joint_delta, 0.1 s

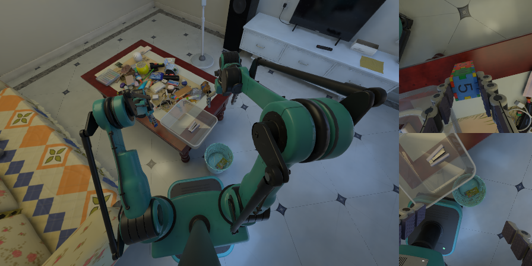R joints 2 15 118 0 90 -2, 515 -192 378, 0 0 -100, 0 -100 0, 116. L joints 7 60 139 0 90 125, 648 249 119, 0 0 -100, 75 67 0, 35. Torso joints 10. Camera 39 -9 988, 46 -7 -88, -14 -99 0

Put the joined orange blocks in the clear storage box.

L494417436500500506465
